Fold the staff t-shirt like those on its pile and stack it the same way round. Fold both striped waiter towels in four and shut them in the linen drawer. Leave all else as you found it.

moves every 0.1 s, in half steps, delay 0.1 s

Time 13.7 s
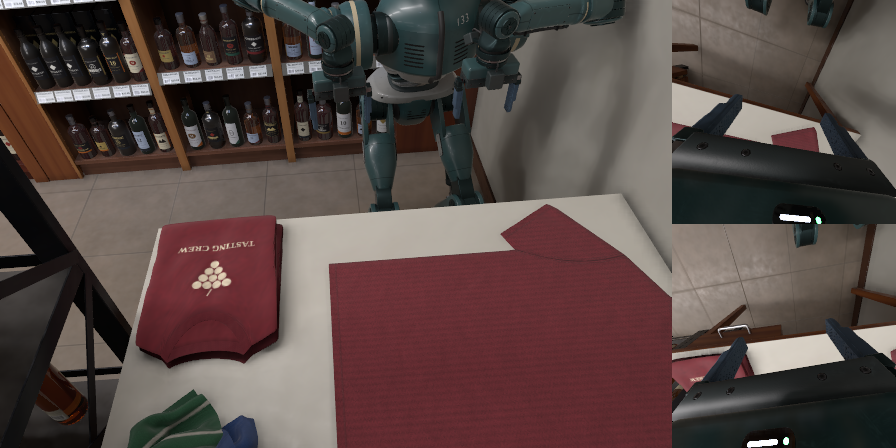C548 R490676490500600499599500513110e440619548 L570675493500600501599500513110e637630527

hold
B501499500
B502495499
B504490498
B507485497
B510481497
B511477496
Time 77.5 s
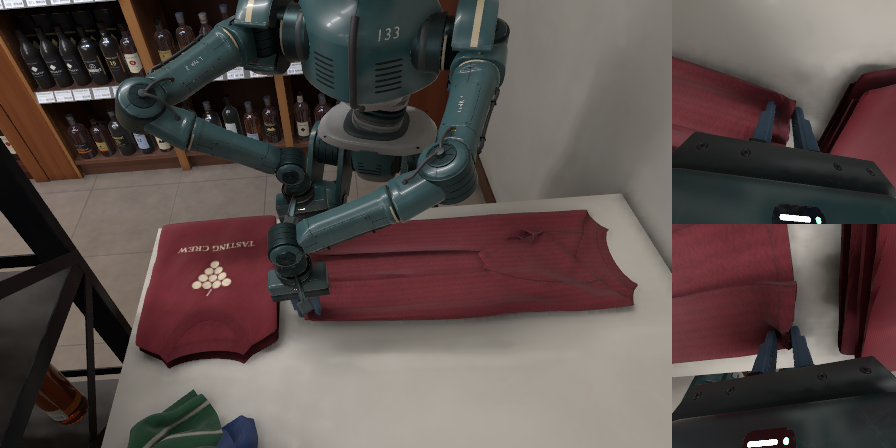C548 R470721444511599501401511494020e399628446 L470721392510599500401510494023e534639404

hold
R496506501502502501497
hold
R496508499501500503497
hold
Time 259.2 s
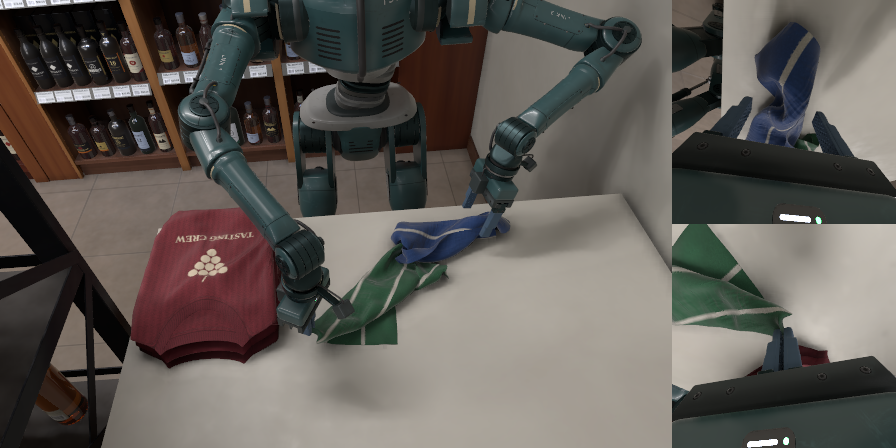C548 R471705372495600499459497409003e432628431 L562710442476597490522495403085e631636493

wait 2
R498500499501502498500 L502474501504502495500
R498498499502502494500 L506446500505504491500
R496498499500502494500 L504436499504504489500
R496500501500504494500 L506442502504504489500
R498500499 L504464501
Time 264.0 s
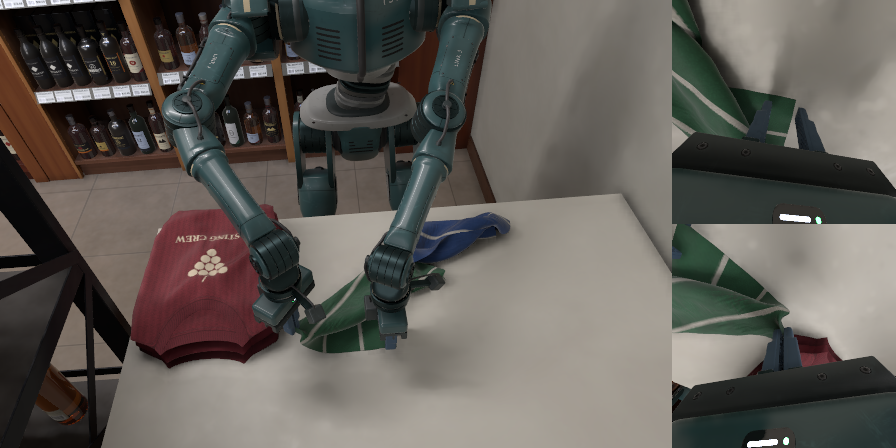C548 R464703371500600500445500416003e425627432 L510719375500600499505499400034e535640442

L500500500
L501500498500498500500
Le508500501
L500500500
hold
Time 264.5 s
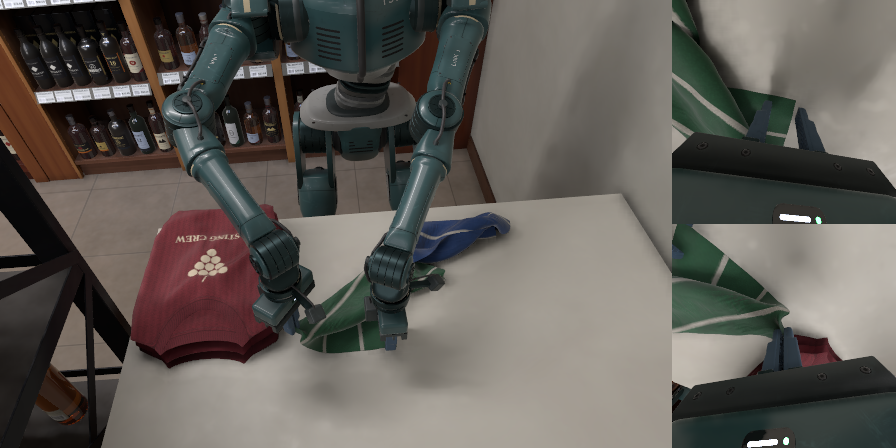C548 R464703371500600500445500416003e425627432 L510719375500600499506499400034e535640442

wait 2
L500500500
hold
L499500497e511504499
Le525514495
L500498500
Re496504501 L502498501e530514493
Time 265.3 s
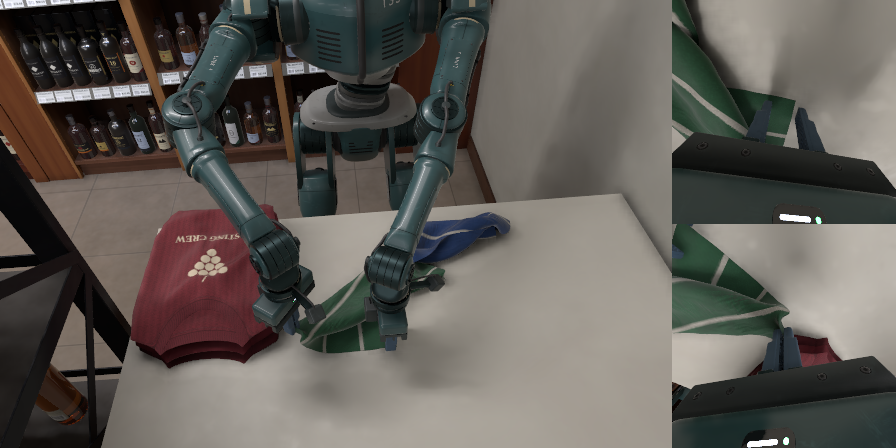C548 R464703371500600500445500416003e425628432 L510719375500600499506499400034e539642441

Le527514494
R497500501e494508500 Le523516495
Re494508500 Le520514496
Re496510501 L500498500e518514495
Re498510499 Le516514495
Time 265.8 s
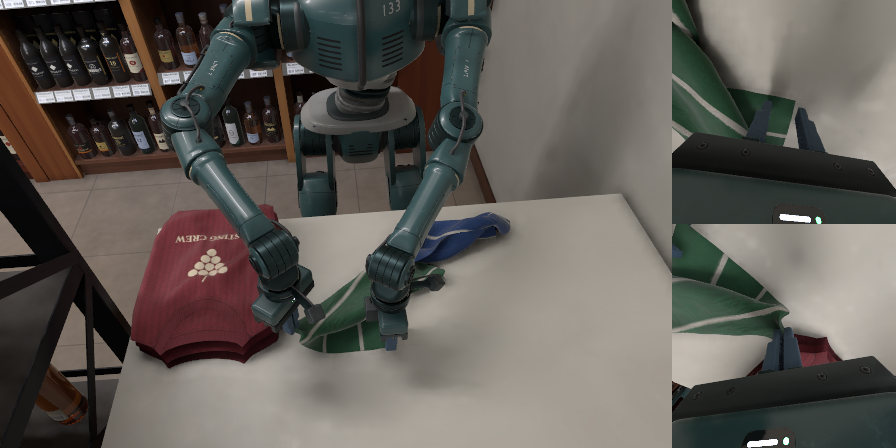C548 R463703371500600500445500416003e423630432 L510719375500600499506499400034e545646439

Re498510499 Le514514496
Re496510501 Le514514496
hold
Re497510501 Le511512497
hold
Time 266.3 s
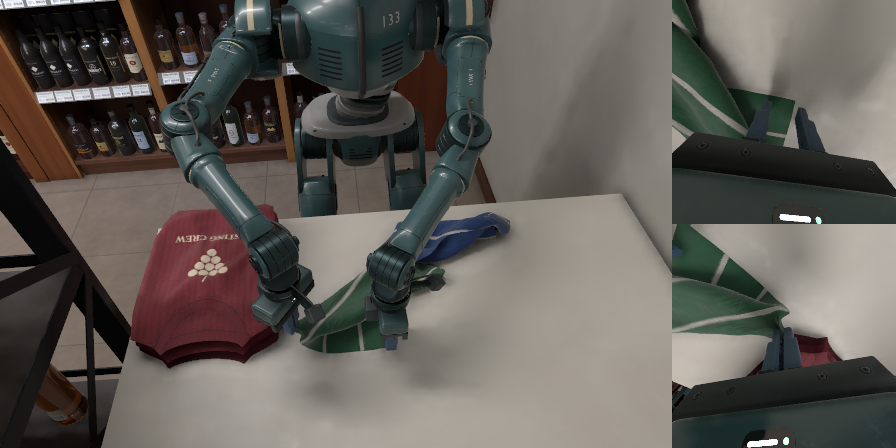C548 R464703371500600500445500416003e423632432 L510718375500600499506499400034e548650438

Re497512501 Le511514497
hold
Re497510501 Le507512498
hold
hold
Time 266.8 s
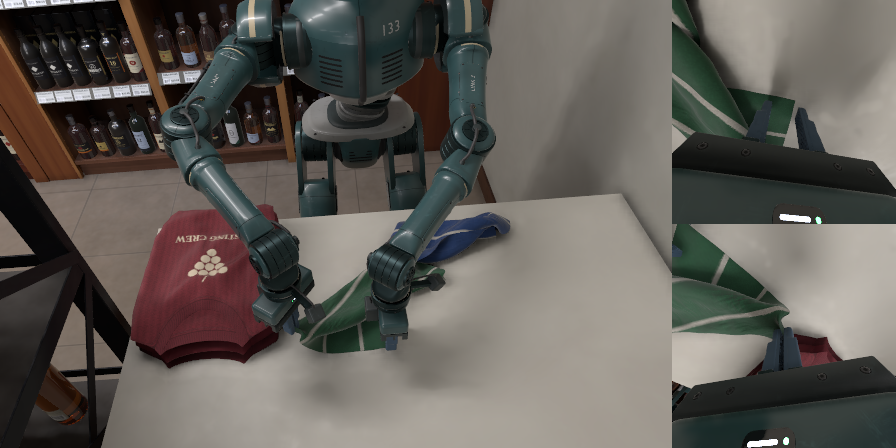C548 R464703371500600500445500416003e422635432 L510719375500600499506499400034e550652437

R500500500e500504500 L500500500e504506499
Le504508501
hold
hold
hold
